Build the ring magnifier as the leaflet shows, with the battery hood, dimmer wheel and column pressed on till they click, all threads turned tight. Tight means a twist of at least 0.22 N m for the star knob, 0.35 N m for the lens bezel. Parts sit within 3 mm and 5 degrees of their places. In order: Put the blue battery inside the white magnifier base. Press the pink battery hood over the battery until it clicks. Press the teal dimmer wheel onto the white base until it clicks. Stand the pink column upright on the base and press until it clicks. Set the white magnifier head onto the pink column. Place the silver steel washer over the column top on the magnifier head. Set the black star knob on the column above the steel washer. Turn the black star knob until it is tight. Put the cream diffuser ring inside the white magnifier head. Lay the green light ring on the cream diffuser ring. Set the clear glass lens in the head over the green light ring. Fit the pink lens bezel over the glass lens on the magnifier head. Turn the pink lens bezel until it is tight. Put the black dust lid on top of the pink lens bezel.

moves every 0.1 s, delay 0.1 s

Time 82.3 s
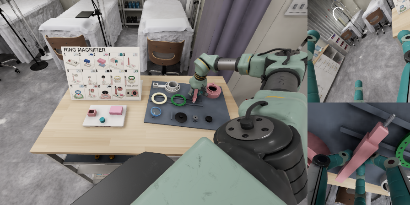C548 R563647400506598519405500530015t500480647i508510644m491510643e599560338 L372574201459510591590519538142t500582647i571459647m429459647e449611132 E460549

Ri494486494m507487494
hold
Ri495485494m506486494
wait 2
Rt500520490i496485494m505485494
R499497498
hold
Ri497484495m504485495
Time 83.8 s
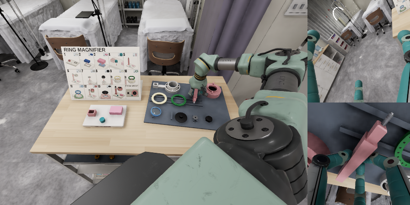C548 R563646399506598519405500530015t500479647i509509644m491509644e600559338 L372574201459510591590519538142t500582647i571459647m429459647e449611132 E460549

R500481499
R500475495500500501500
R499466480500502506500i490487492m509488493
R498460462500504513500
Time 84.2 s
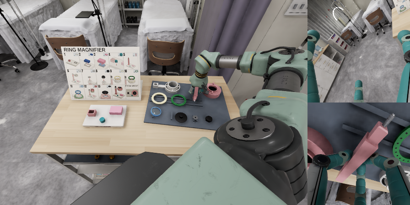C548 R563639398505598519405499531014t500480647i508510643m492510643e602556336 L372574201459510591590519538142t500582647i571459647m429459647e449611132 E460549

R495460446500506521500
R490464436500508527500
R482469434498509531500e536463447
R474473436496509534500
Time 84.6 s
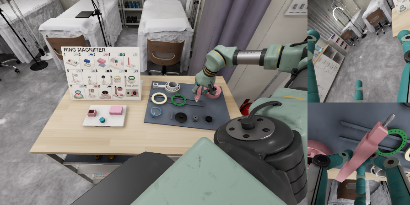C548 R559627379480596520411474538014t500480647i507510643m492510643e615542321 L372574201459509591590519538142t500582647i571459647m429459647e449611132 E460549

R467477442493509536500
R461480447491509536500
R453481454487509534500i491486492m508488493
R446482459483509532500e507516489
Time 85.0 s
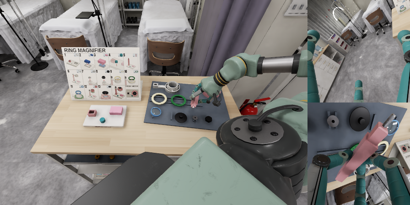C548 R546620361445582515433446551014t500479647i507510643m492510643e622539308 L372575202459509591590519538142t500582647i571459647m429459647e449611133 E460549

R438483465479509529500e498524506
R431485471475508526500
R425486478473507522500
R423488484472506520500
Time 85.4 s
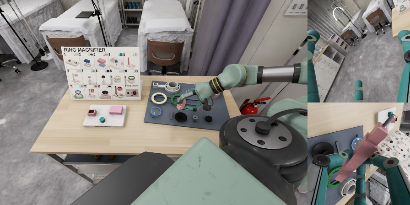C548 R523614350423564502456445571014t500479647i507510643m492510643e620545313 L372573202459509591590519538142t500582647i571459647m429459647e448611132 E460549

R426490490473505518500i492486493m507488494
R432492495475504516500
R442494498478503513500
R449495500481503511500
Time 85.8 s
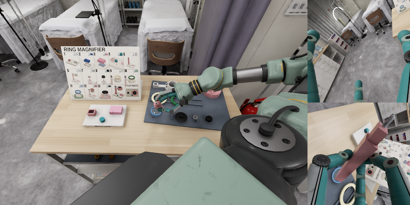C548 R499611347412547489469462587014t500479647i507510643m492509643e609553329 L372574201459510591590519538142t500582647i571459647m429459647e449611132 E460549

R454496501483502510500
R453496503484502510500t500519491i494486493m506488494e464512533
R445496505483503509500e456516535
R435496508482504507500
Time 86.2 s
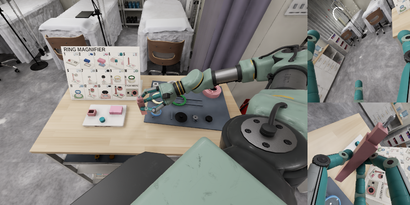C548 R485610348408535484474475593014t500479647i507510643m492509643e597557341 L372574201459510591590519538142t500582647i571459647m429459647e449611132 E460549

R426497511483506505500
R422497513486508502500
R421497514490510499500
R422497516493511498500
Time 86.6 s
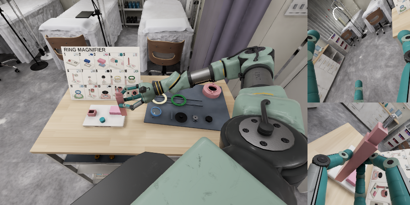C548 R457610353405528485483493598014t500479647i507510643m492509643e577565352 L372574201459510591590519538142t500582647i571459647m429459647e449611132 E460549

R423498518496512498500i495485493m505488495
R426501519497512498500
R433504518497510499500
R443506517497508501500
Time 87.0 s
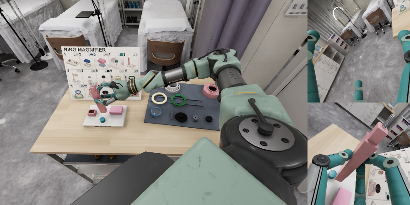C548 R434610358405530494493498600014t500479647i507510643m492509643e554570358 L372574201459510591590519538142t500582647i571459647m429459647e450611132 E460549

R461511513
R477514508498503502500
R491511504
R498505502
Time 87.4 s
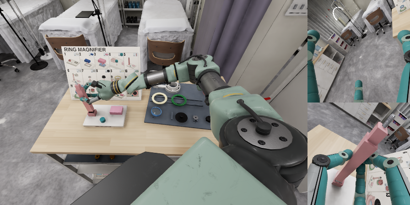C548 R421614362404528498499501600014t500479647i507510643m492509643e544577357 L372574201459510591590519538142t500582647i571459647m429459647e450611132 E460549

hold
hold
hold
hold
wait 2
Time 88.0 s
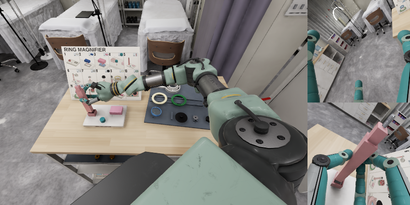C548 R420615363404528499499501600014t500479647i507510643m492509643e544577357 L372574201459509591590519538142t500582647i571459647m429459647e450611132 E460549

R502498500
Ri496484494m504488496
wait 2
R501499499
R501500500501496500500i497485494m502489496
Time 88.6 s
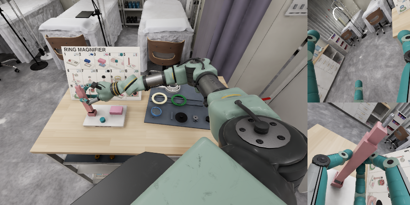C548 R421616363404528499499501600014t500479647i508509644m492509644e544577357 L372574201459509591590519538142t500582647i571459647m429459647e450611132 E460549

R501501501501493499500t500519491
R502501501m501490496
R502502500i498485495
R502503500
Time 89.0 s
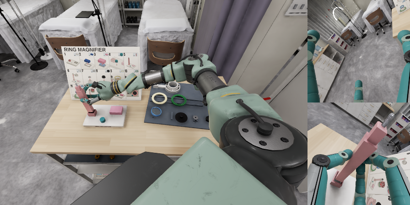C548 R421617363404529493493500600014t500479647i508509643m492509643e542574358 L372574201459510591590519538142t500582647i571459647m429459647e450611132 E460549

R501503500t500520490i496484494m503488496
R501505499t500521490i495484493m504488495
R501505499i495483493
R501505500
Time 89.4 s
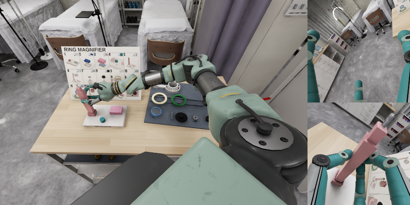C548 R421618363405529493493500600014t500479647i507509643m492509643e542575358 L372574201459509591590519538142t500582647i571459647m429459647e450611132 E460549

R501505500
R501505500
R501505499
R501505499
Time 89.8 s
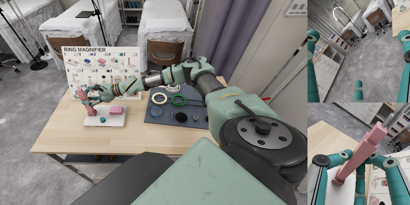C548 R421620363404529493493500600014t500479647i507509643m492509643e542577358 L372574201459510591590519538142t500582647i571459647m429459647e450611132 E460549

R501505499
R501505499
R501505499
hold
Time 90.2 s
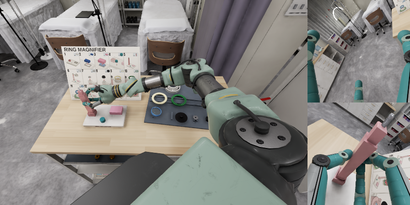C548 R421623363405529493493500600014t500479647i507509643m492509643e541578357 L372574201459510591590519538142t500582647i571459647m429459647e450611132 E460549

Ri496483494m503488496
R501499500
hold
hold
Ri497484494m502489497
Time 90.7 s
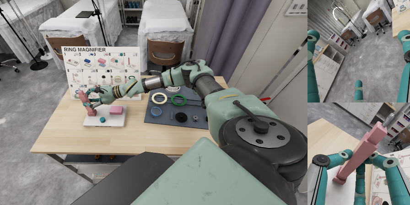C548 R421623363404529493493500600014t500479647i508509644m492509644e541579357 L372574201459509591590519538142t500582647i571459647m429459647e450611132 E460549

R501500499
R501503499t500520490i498484494m501489497
R501506499i498485495
R502508500m500489497
R502509500
R502510500501500499500i496485494
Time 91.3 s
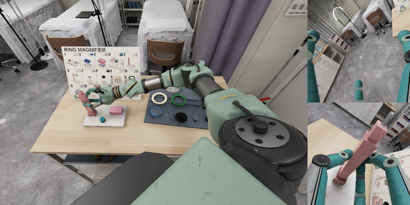C548 R420624364404528493493501600014t500479647i509509644m493509643e541580357 L372574201459509591590519538142t500582647i571459647m429459647e449611133 E460549

R502511500
Rt500521490i495484493m500488497
Ri494484493m501488497
Rt500522489i493483492m501487496
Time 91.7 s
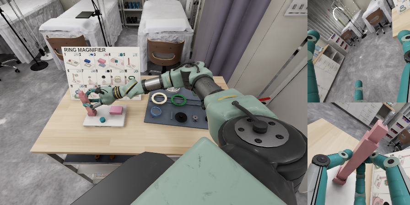C548 R420624364404527493493500600014t500479647i509509644m493509643e540581357 L372574202459509591590519538142t500582647i571459647m429459647e449611133 E460549

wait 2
R501498500t500520491i488489491m509490493
R502496499t500515494i490492494m507492495
Rt500505498i497497498m502497498
Rt500499500i502500500m499500500
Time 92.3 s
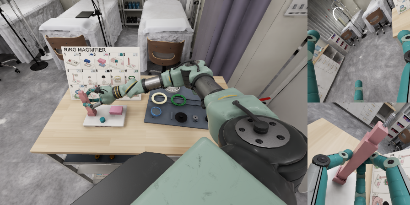C548 R421624363404529493493500600015t500479647i508510643m493510643e541579357 L372574201459510591590519538142t500582647i571459647m429459647e449611132 E460549

Rt500497500i503500501m498500500
Rt500497500i504501501m497501500
R501498499t500496500i505501501m496501500
Rt500492500i515505502m485505502
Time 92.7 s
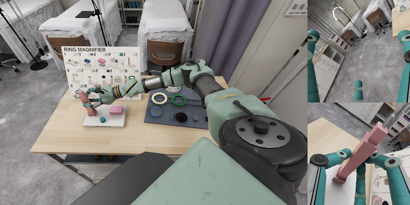C548 R421624363405529493493500600023t500474648i512512644m489511643e541579357 L372574201459510591590519538142t500582647i571459647m429459647e450611132 E460549

Rt500494500i518505502m483505503
Rt500497499m487504502
Ri506501501
hold
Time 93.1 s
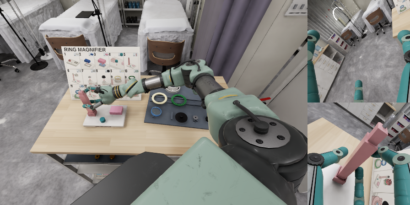C548 R421624363405529493493500600046t500470647i528516646m474516646e541579357 L372574201459510591590519538142t500582647i571459647m429459647e450611132 E460549

Ri499499500m499500501
hold
Ri499500500
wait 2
R506497500
R512495500
R522492501
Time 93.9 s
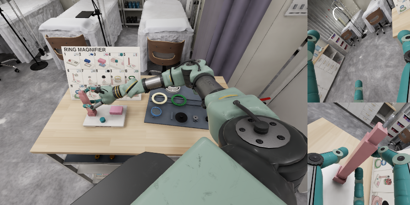C548 R422623363405529493493500600045t500470647i526515647m474516647e543578357 L372574201459510591590519538142t500582647i571459647m429459647e450611132 E460549

R531490502501499500500
R546487502506496500500
R559485501512491501500
R569486502518486504500
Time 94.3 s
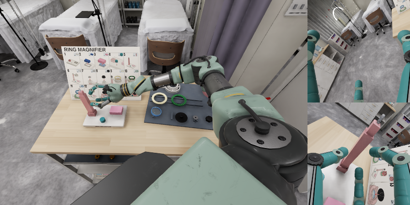C548 R438619364405529490487491599045t500470647i526515647m474516647e555573357 L372574201459509591590519538142t500582647i571459647m429459647e450611132 E460549

R571489503521482508500t500496500i504502500m496502500
R569493505525481511500t500487500i511506500m489506500
R565496507527482512500t500484500i514508500m486507500
R560497509530484511500
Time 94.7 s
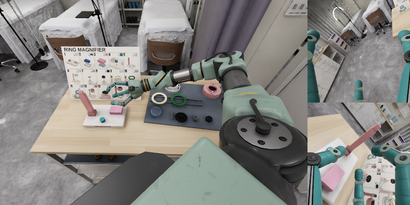C548 R461616366405523478471461588070t500456647i537521647m463521647e572569354 L372574201459509591590519538142t500582647i571459647m429459647e449611132 E460549

R555497510532487508500
R549497511534489504500
R545497511534490500500m499501500
R541497512534491498500
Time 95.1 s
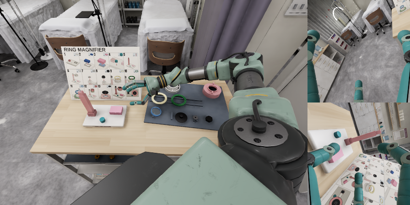C548 R476616369407526476464433565078t500453647i540523647m460523647e582567349 L372574201459509591590519538142t500582647i571459647m429459647e449611132 E460549

R539498513534491496500
R538498514534490495500
R537498514534489494500
R536499515534487494500
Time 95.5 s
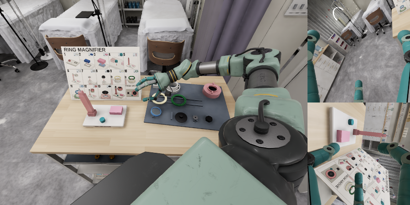C548 R489616374411540479455416530078t500453647i541524647m459523647e590561346 L372574201459509591590519538142t500582647i571459647m429459647e449611132 E460549

R535499516533486494500
R535500518532485494500
R535500520531485493500
R533501520531484492500
